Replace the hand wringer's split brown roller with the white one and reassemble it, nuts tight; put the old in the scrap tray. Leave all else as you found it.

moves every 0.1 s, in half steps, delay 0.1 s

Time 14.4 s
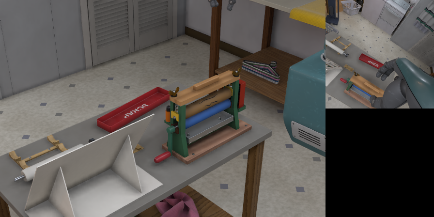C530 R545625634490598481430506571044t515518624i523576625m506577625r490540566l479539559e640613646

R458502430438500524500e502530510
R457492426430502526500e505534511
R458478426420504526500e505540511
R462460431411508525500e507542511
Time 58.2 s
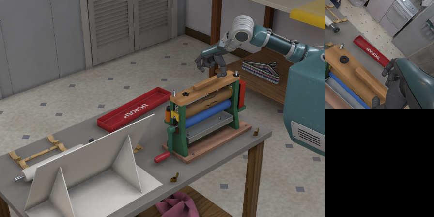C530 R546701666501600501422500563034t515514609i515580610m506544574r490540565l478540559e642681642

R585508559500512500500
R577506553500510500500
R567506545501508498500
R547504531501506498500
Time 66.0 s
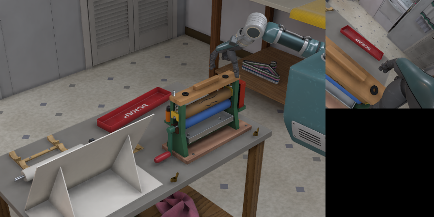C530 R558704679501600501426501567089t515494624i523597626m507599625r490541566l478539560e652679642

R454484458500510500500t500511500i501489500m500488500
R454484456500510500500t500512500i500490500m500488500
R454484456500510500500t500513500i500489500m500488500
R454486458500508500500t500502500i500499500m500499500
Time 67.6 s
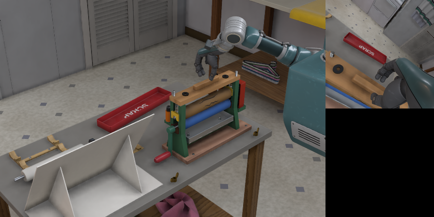C530 R541702665501600500435501576031t515524624i524569625m506570625r490540566l479539560e633683641

R500528498t500503500i500495500m500495500
R499514496t500504500i500495500m500495500
R501506496t500504500i500495500m500495500
Rt500504500i500495500m500495500
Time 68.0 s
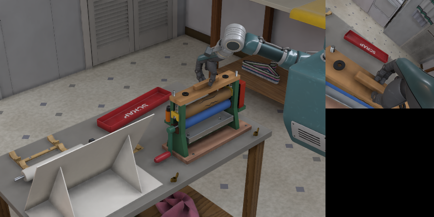C530 R541708665501600500435501576020t515528624i524562625m506564625r490540566l479539560e635686640

Rt500504500m500495500
Rt500499500i500500499m500495500
Rt500506499i499496499m500498499r500500499
Rt501518494i498490497m499493496r500500497l500500498
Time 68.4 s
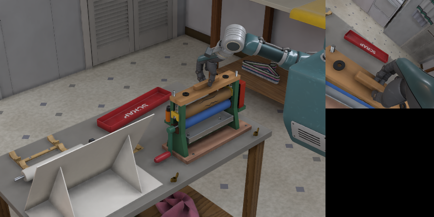C530 R541708665501600500435501576016t515529624i524560625m507560626r490540566l479539560e635686640

Rt503529489i498485495m499488494
Rt503530487i498485494m499487493r500500497l501500497
Rt503530487i497484493m499486493r500500497
Rr500500497l501501498
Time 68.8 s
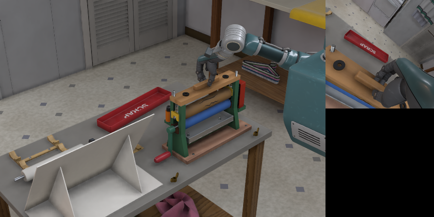C530 R541708665501600500435501576012t515532624i524559625m506559625r490540563l479539557e635686640

Ri497484494l501499498
hold
hold
hold
hold
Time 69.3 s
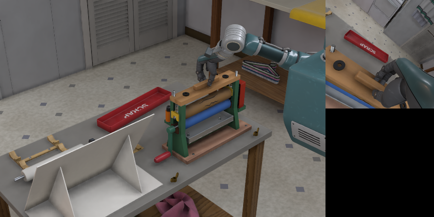C530 R541708665501600500435501576012t515532624i524559626m506559625r491540560l480538555e635686640

hold
hold
hold
hold
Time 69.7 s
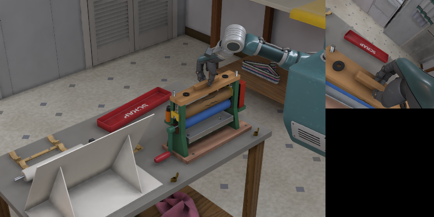C530 R541708665501600500435501576012t515532624i525559626m506559625r491540560l480538555e635686640

hold
R499496496
R499492496502500500500
R499486496
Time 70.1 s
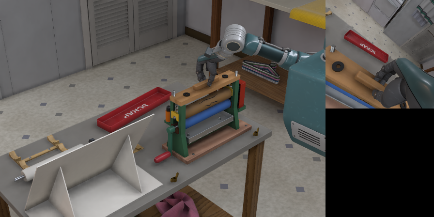C530 R541708665501600500435501576012t515532624i525559626m506559625r491540560l480538555e635686640

R499482496
R499476496
R499472496
R500468498
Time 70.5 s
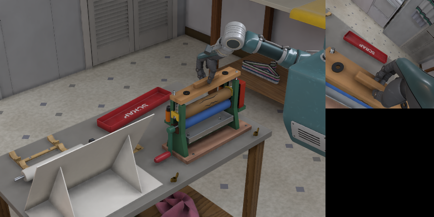C530 R540704665501600501435500576012t515532624i525559626m506559625r491540560l480538555e634685640

R501466498
R501462496
R499460496
R499460496e494480510
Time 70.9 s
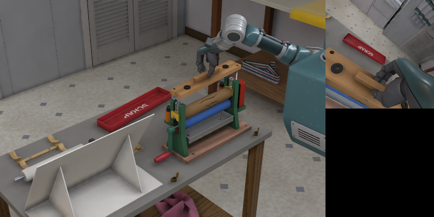C530 R540698665501600501435500576012t515532624i525559626m506559625r491540560l480538555e632682641

R501464498
R503476497
hold
R499496496
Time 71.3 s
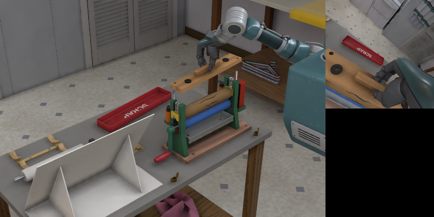C530 R541692665501600501435500576012t515532624i525559626m506560625r491540560l480538555e631679643

hold
hold
R504488491
R510480483
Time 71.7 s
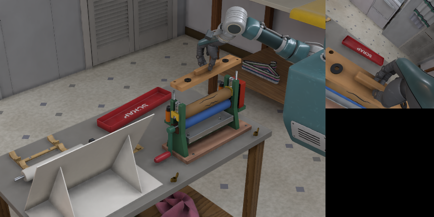C530 R540692665501600501435500576012t515532624i525559626m506560625r491540560l480538555e631679643

R524482465500500502500
R538496447
R546528437500502502500
R544558437
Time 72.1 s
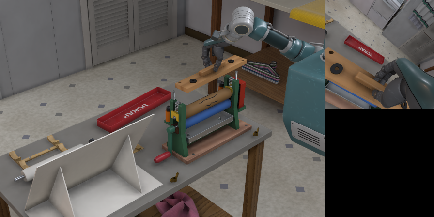C530 R546690657500600501435499576012t515532624i525559626m506560625r491540560l480538555e634680643

R538588447
R530600457
R522608465500502500500e555534472
R518610473
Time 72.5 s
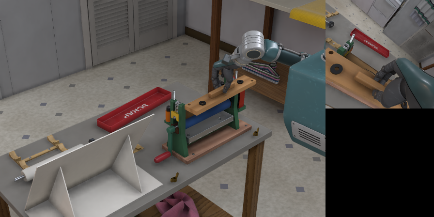C530 R554711647500600502436498577012t515532624i525559626m506560625r491540560l480538555e648689637

R513610478500502502500
R512612482
R509612487
R506612490500500502500
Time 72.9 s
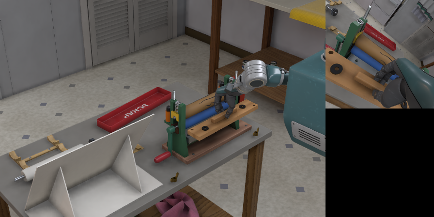C530 R556734644499600502437498577012t515532624i525559626m506560625r491540560l480538555e655696630

R504612493e515528469
R502608493500502502500e509526471
R501590496e502522477
R501572496
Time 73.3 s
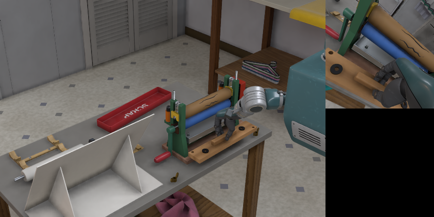C530 R557754643498600502437497578012t515532624i525559626m506560625r491540560l480538555e657700625

R500550498
R501534498
R500514498
hold
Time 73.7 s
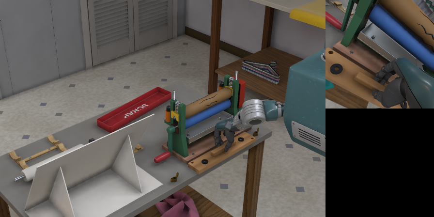C530 R557764643498600502437497578012t515532624i525559626m506560625r491540560l480538555e656704621

hold
Rt502523492i497488496m500489495l500499500
Rt501508498i499496499m500496499l500499500
Rt500499500i500501500m500501500l500501500
R501498498t500499500i500501500l500501500
R501490498t500499500i500502500m500502500
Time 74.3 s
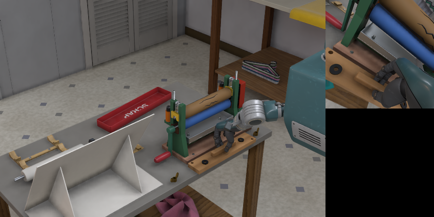C530 R557764643498600502437497578015t515530624i525560626m506561626r490540560l479538555e656704621

R499476496502498501500t500498500i500502500m500502500
R499448496506486500500t500495499i500507499m500505499r500500501l501500501
R497422495510470499500t500490500i500511500m500510500r500500502l500500502
R492400492516452496500t500489500i500513500m500513500
